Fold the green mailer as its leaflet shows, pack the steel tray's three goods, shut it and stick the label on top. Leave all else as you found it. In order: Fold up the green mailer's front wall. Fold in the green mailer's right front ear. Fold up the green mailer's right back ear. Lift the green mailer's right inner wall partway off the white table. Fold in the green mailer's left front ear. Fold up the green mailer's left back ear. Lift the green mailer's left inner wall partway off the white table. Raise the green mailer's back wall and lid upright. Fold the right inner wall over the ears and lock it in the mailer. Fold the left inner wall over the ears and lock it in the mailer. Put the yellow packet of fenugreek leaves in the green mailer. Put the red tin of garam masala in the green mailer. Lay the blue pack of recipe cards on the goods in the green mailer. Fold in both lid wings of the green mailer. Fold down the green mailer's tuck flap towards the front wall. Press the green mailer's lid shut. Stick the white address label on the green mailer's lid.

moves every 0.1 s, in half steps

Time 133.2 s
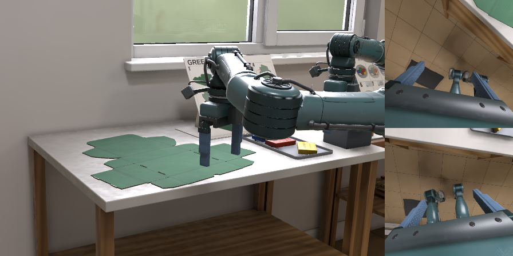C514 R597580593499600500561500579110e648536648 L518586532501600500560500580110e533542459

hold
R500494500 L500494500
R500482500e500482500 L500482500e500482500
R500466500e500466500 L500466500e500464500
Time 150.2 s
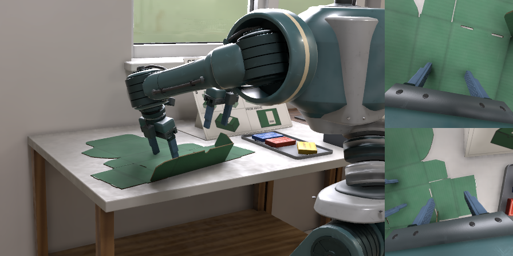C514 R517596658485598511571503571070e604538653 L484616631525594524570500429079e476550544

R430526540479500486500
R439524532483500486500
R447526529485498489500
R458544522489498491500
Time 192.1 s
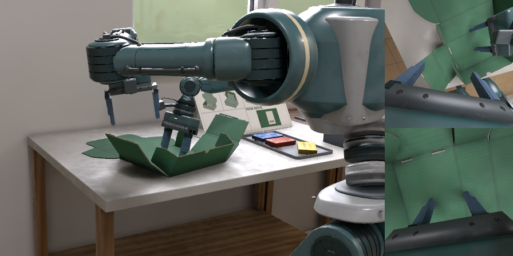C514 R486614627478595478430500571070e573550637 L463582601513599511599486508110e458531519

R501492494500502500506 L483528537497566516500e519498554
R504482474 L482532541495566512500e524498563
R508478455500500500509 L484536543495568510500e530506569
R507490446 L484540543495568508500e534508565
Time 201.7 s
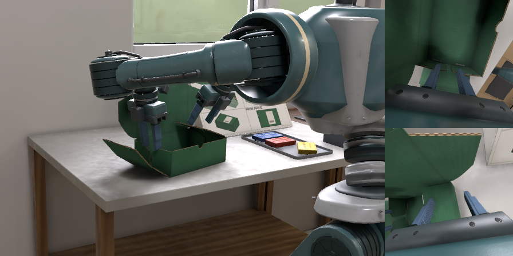C514 R505590644457584534569506572070e599537652 L475600601512599512571500429039e460540520

R487542489514500495500
R493548493506500499494e485518493
R498552498e494516495
R502550502500500498487
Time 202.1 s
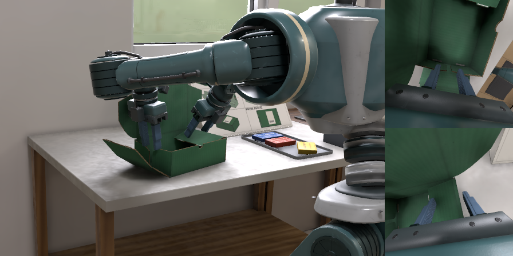C514 R503599642458581540569500572064e594541650 L475600601513598512571500429039e460540519

R504546504498500498500
R507540509498500498489
R509530511
R509522511500500500489
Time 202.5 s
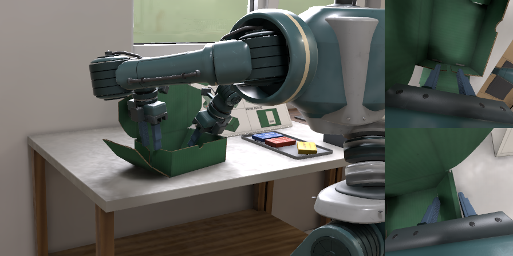C514 R505607643458582540569500572044e595545649 L475600601513598512571499429039e460540519

R507516511
R507512511500500498488
R507508509
R509506511500500498487
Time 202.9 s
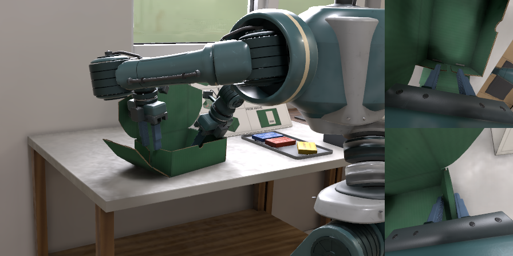C514 R505609644458582539569501573027e597546649 L475600601513598512571500429039e460540520

R511504513
R509504513502502496490
R505504511502502496490
R505504509502500496490
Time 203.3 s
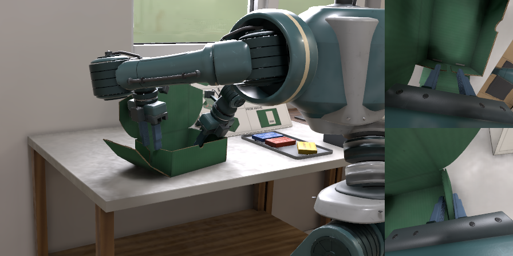C514 R506609645457582539569502572019e599546650 L475600601513598512570500429039e460540520

R505504509502500496490
R503506506502500496492
R501506506502500496492
R501506506502500496493
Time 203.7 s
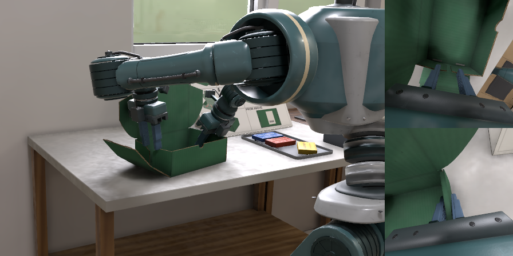C514 R507609646457582539569502572011e599545650 L475600601513598512570500429039e460540520

R500506504502500498494
R500506504502500498495
R500506502502500498495
R500506502502500498495
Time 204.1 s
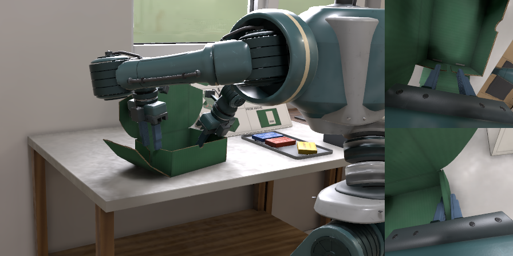C514 R507609646458582539570501572009e599545650 L475600601513598512570500429039e460540520

hold
R498506502500498500506
hold
R498508502
R498516502
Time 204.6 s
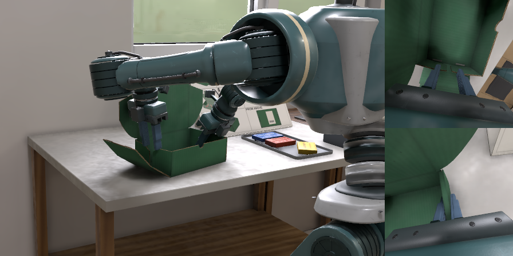C514 R507609646458582539569501572010e599545650 L475600601513598512570500429039e460540520

R498524500
R498534500
R498540500498500498510 L498520498496500498497
R496534498498498498508
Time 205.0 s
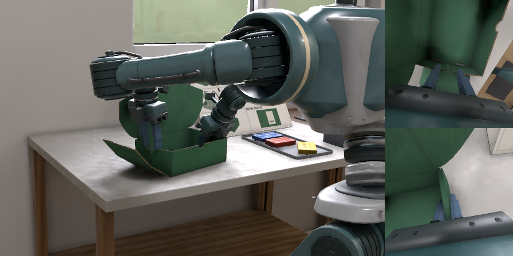C514 R507610646458581541570500571010e598547649 L475600601513598513570500429038e460540520

R496532498498498498511 L498520498
R498530502504498496500
R500530504511498493505e480502494
R499532506515500489500e475504492
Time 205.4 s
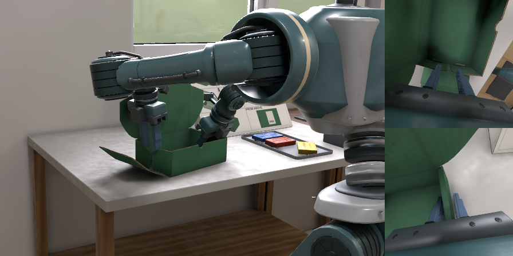C514 R508611646461583541569496572024e597546649 L475600601513598513570500429037e460540520

R500534504515500489500
hold
R494532501508502501500
hold
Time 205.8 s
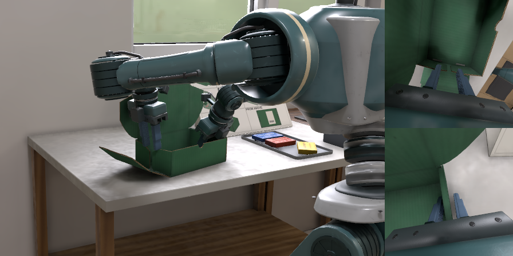C514 R508611646465583544568490573024e594545649 L475600601513598513570500429037e460540520

hold
R492520499499502508488 L489486489494490497510
R490510497493502513500 L480452478494480497513
R494506501497504512500 L467436469494462495500
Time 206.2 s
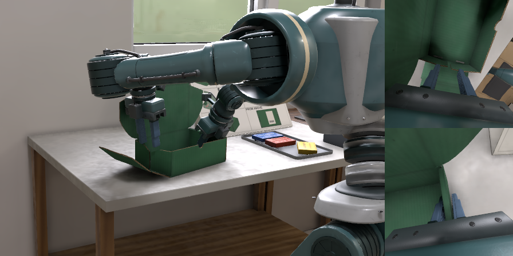C514 R507611645462583540568496573013e596545649 L473595599513599511575498434046e459538517

L463444462495450493500e486468455
L458464458497446488500
R498510502 L456480456498446482496
L454494454498448476500
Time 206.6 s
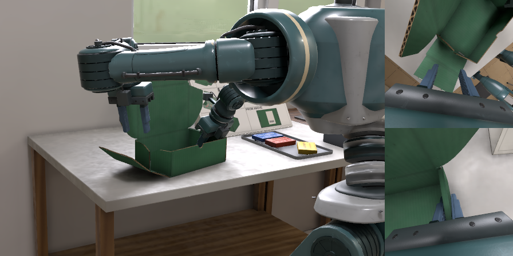C514 R507611646461582541569497572012e597546649 L464586589516598514594489468048e456534506

L450500451500448474495
L448502451500448476500
L448504451500448476497
L452508453500450474500
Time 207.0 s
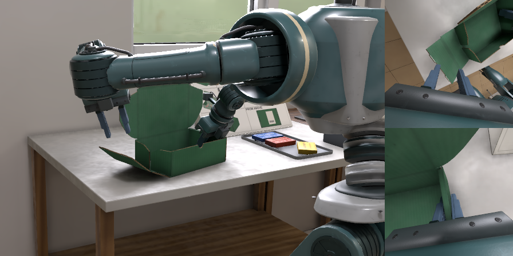C514 R507611646461582541569497572012e597546649 L453586579527594523596471506040e456536493

L456516458500450474500
L463536466496450474500e508508461
L472556475494450473500e506512474
L485572489493450471500
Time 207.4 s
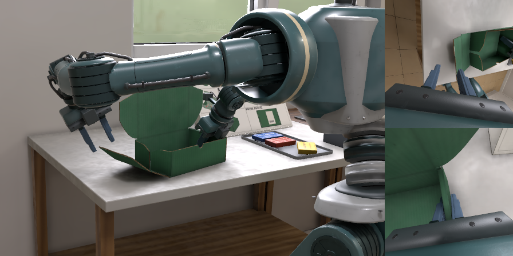C514 R507611646461582541569497572012e597546649 L445593571534588533579454540040e457538484

L498576502493454471500
L522558524494472481500
L539538538497488492500
L529518531
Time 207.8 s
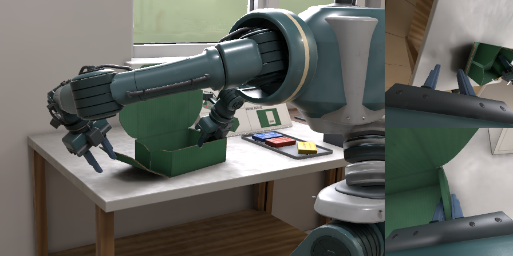C514 R507611646461582541569497572012e597546649 L449606575539584538560446559040e458544487

L509506511
hold
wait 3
L500500500
hold
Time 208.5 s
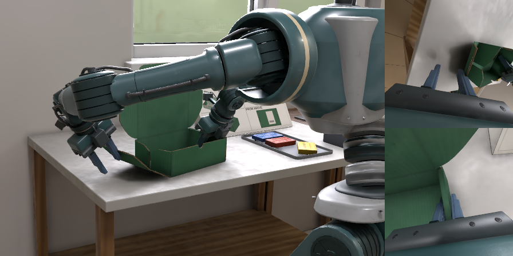C514 R507611646461582541569497572012e597546649 L451606576539584538560446559040e458544487

hold
hold
L515484513500498500505
L532468527498496502512
L539464534498496504500
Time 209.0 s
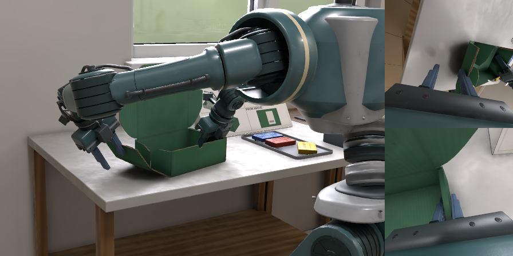C514 R507611646461582541569497572012e597546649 L453602579537584539559446560050e458543488

L539468538497494506515
L536472546499494512500e494484522
L528476549500492520506e494480524
L518478540500492518500e494480522
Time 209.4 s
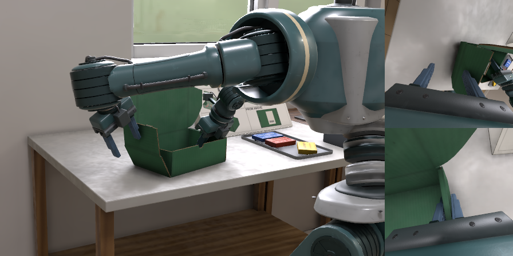C514 R507611646461582541569497572012e597546649 L460595587527588540561452563067e457539491

L515484532501494514500e496488520
L514488527503496512500
L514488527503496512503
L514488527501496512500
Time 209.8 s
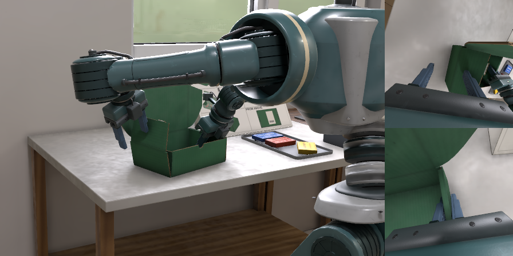C514 R507611646461582541569497572012e597546649 L464592594517589541563458565069e456537496

L512488525501496510500
L508494517501496506500
hold
hold
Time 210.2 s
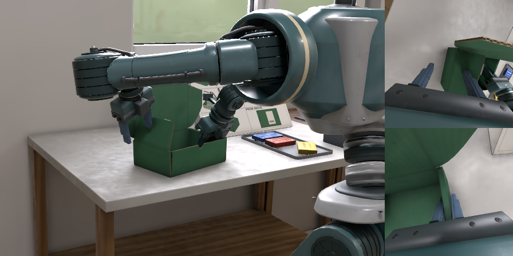C514 R507611646461582541569497572012e597546649 L466590597511590542564461567069e456536498

hold
L501500510501496512500
L506498521504492524500
L510498525503492528500
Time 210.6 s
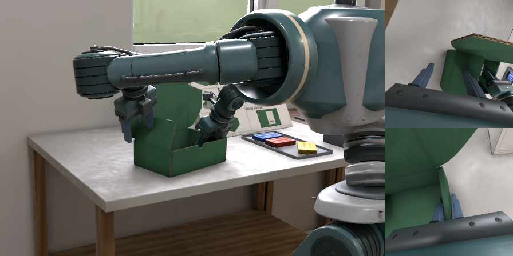C514 R507611646461582541569497572012e597546649 L466590599502590544565466568069e456536500

L508500525501494530500
L510502525499494530500
L512504527499494530500
L512508527499496530500
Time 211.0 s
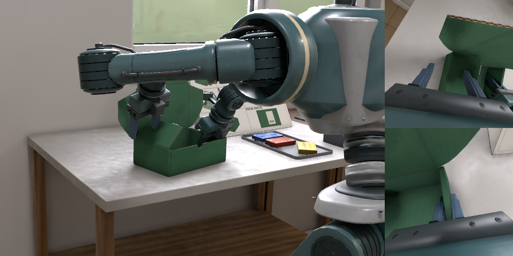C514 R507611646461582541569497572013e597546649 L468590604479588543568481571069e457535509

L514516527497498530500
L514524525495498530500
L514534521494498526500e517506558
L511542513495500516500
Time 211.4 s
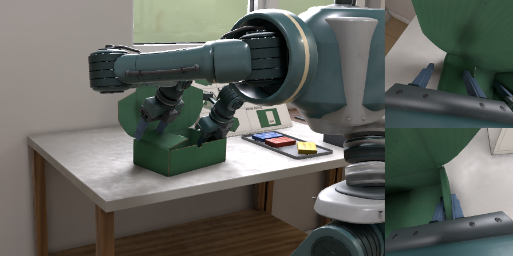C514 R507611646461582541569497572013e597546649 L472594609460582540569498572069e459537521

L507546507497500506495
L502552500
L498550500500500498487
L494544495
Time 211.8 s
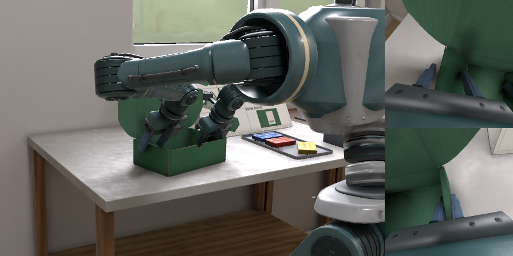C514 R507611646461582541569497572013e597546649 L472604610458582540569500572056e461542523

L491538491498500500488
L491530491498500500500
L491522491500500500488
L491516491
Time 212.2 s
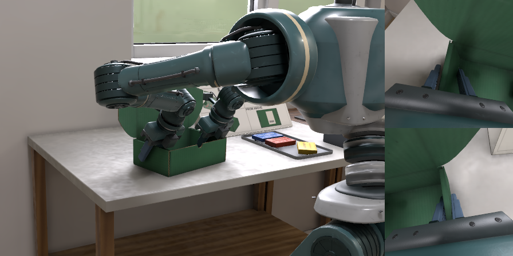C514 R507611646461582541569497572013e597546649 L471610608458582540569500572035e461545521

L491510493498500500489
L491508493
L487506491498498500486
L485504489
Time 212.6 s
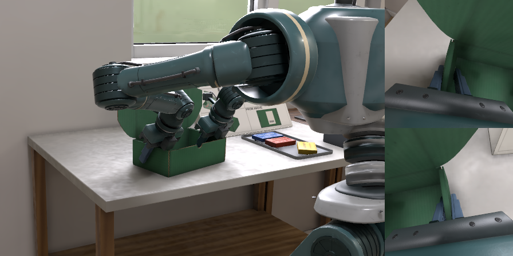C514 R507611646461582541569497572012e596546649 L470611607460582541570498572024e461545519

L485504491496498504490
L487504493496498504490
L488504495496498504490
L488504495496498504490
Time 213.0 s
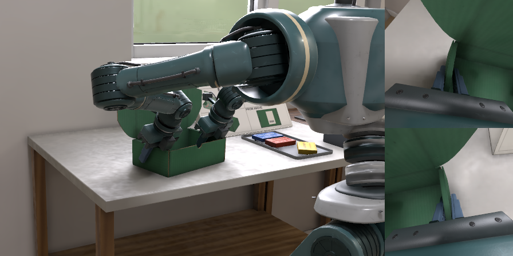C514 R507611645461582541569497572012e596546649 L470611606460582542570498572017e460545518

L490506495496498504492
L492506497496498504492
L492506497496498504493
L494506499496498502494
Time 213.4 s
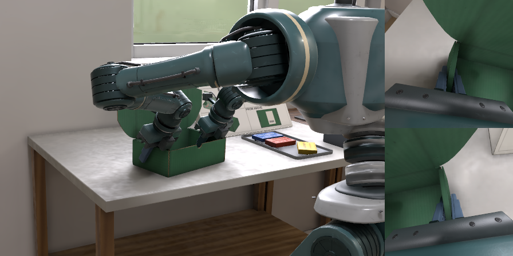C514 R507611646461582541569497572012e596546649 L469611606459581541570499572010e460545518

L494506499496498502495
L496506500496498502495
L496506500498498502495
hold
hold
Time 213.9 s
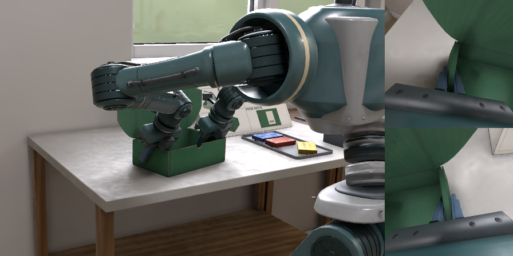C514 R507611646461582541569497572012e596546649 L469611606458582540570500572009e460545518

L496506502498498500507
hold
L496508502e501498506
L496516502e501500506
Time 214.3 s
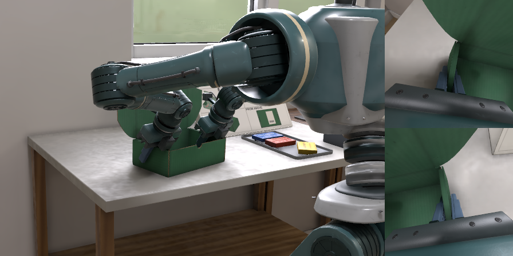C514 R507611646461582541569497572012e596546649 L469611606459582540569500572009e460544518

L498524502
L498532502
L498536502498498500510
L498532502500498500508
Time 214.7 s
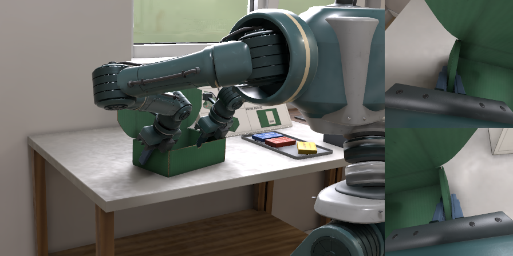C514 R507611646461582541569497572012e596546649 L469612606459582540569500572012e461545519

L498530502500500502509
L496532502495500508500
L494532499491498513506
L494534499491498515500
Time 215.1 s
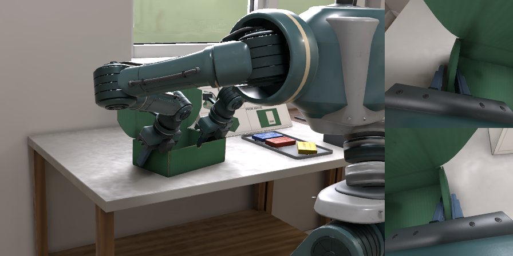C514 R507611646461582541569497572012e596546649 L469613605457583536570504572024e461545521

L494536501491498515500
hold
L497534506499498510500
hold
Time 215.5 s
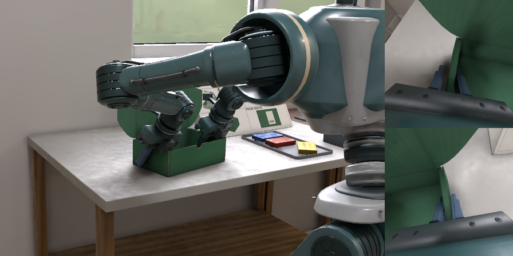C514 R507611646461582541569497572012e596546649 L468613605454583532570511571024e462545523

hold
R500502502500500502510 L499518508506498503504
R500492502498500504520 L501500508512496497508
R500482504 L501484508514496497500e493492485
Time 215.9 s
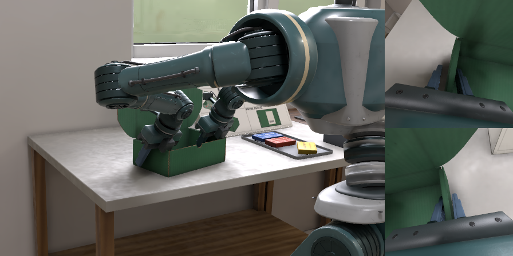C514 R507610646461582541570498572022e597546650 L469613605457583535570506571032e461545521

R498474502499498506500 L499470508514498497500
R498482500 L500474504510498499500
hold
R498500500500500500500
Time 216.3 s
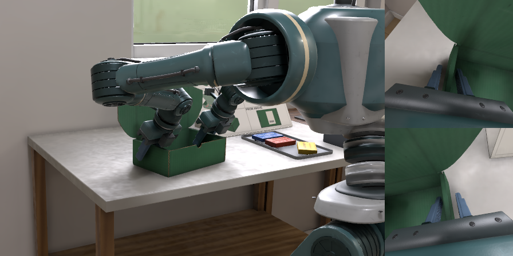C514 R507607646458582540569500572032e599544650 L469609606458582539569500572032e460543519

hold
R502494496500500500510 L502494498500502500510
R517462486500502500500 L515462487
R532426475498504500515e519462512 L524426474500502500514
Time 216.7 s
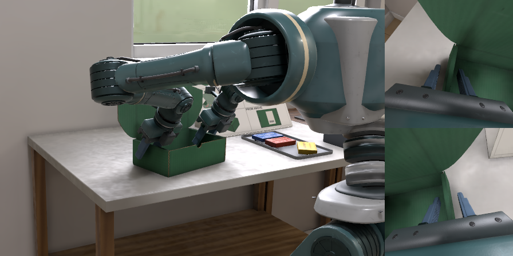C514 R508603644459582540569500572042e600543651 L470605605458582540570500572042e460542518

R551420475494508495500e529454515 L519412468498506498500
R562434480487512489508 L509418469496512498500
R569458488472520479500 L497438472493520493500
R575476495460528472506 L486454477491528491500
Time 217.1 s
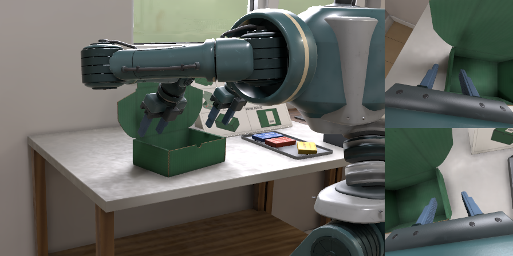C514 R521589640469589534576502565059e607535653 L472588598464584541576500565050e457533510

R580488499455532470500 L480460478491532491500
R584492502455534468504 L476460478489532491500
R590494508460532472500 L472460477489532489500
R591496516468530479500 L470460477489534489500
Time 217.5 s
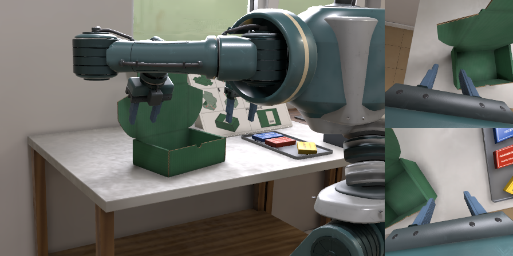C514 R539587640494599508589502545069e616533654 L467579594481589541589498545050e455527499

R596500527481528488500e583490496 L472462479489534491500e499472470
R597502535494526495500 L473462483489532491500e501478486
R601504541500526498500 L475462492491532493500e500486496
R600506543500526498500 L478464502492534497500e501486512
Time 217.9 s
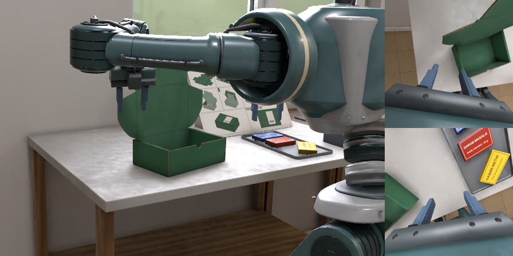C514 R560587648499600500597501525069e636530652 L461570590497593537597494522050e455522494

R598508543500524498500 L481468512494536499500
R600508543500526498500 L482466518496536502500
R598506543500526500500 L484466525496536504500
R595514541500528500500 L483470529495536506500
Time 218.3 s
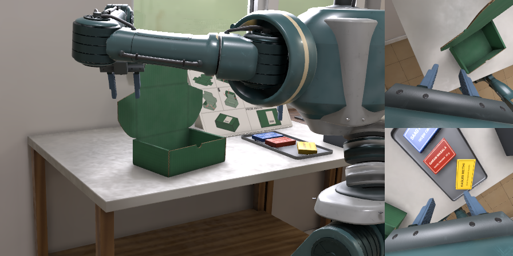C514 R582588657500600500600500506069e656529643 L457563594506594534600495496050e456520500

R577540533500530500500 L483470533497534506500
R552560523500530498500 L483468533498534504500
R527544513500518498500 L483470533496536504500
L483472531498532504500
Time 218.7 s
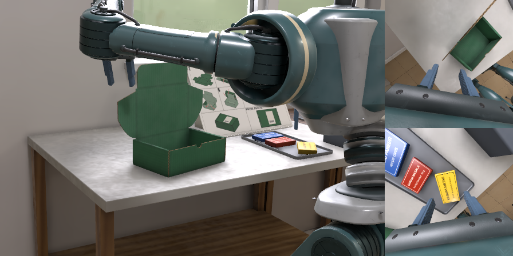C514 R594598663500600500599500487069e664529638 L454556601512595529595498469050e457517511

R500502500 L490482517500520502500
hold
hold
hold
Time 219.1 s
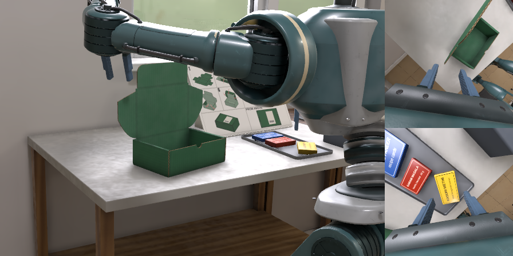C514 R594598663500600500599500487069e664529638 L453554603513595527592498461050e458516515

hold
hold
R500498500
hold
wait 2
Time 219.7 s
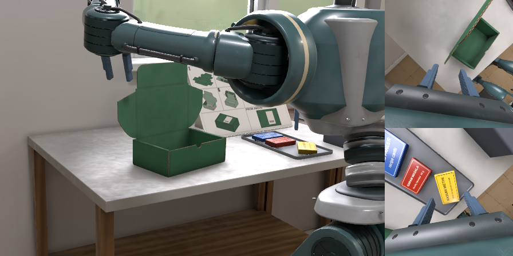C514 R594598663500600500599500487069e664529638 L453554603513595528592498461050e458517515

R498534500500502500500
R498568500
R498572498
R500554498
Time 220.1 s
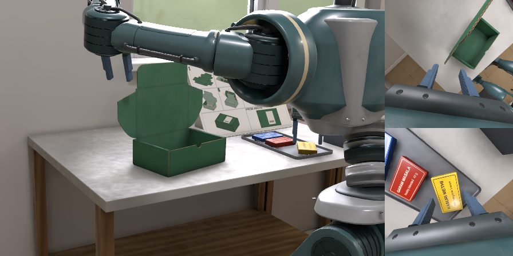C514 R594610663500600500599500486069e662531639 L453554603513595527592498461050e458517515

R500530498
R500510500
Re498494502
R500500500500500500497
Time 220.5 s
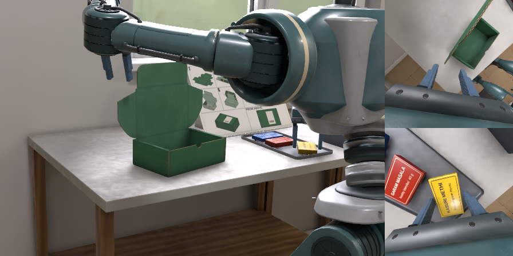C514 R594612663500600500599500486068e661531640 L453554603513595528592498461050e458516515

hold
R500500500500500500497
hold
R500498500500500500497
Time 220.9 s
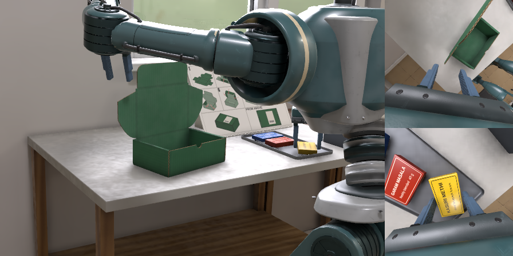C514 R594613662500600500599500486060e661531640 L453554603513595528592498461050e458516515

hold
R500500500500500500497
hold
R500500500500500500497
hold
R500500500500500500497
R500500500500500500497
R500500500500500500497
hold
R500500500500500500497
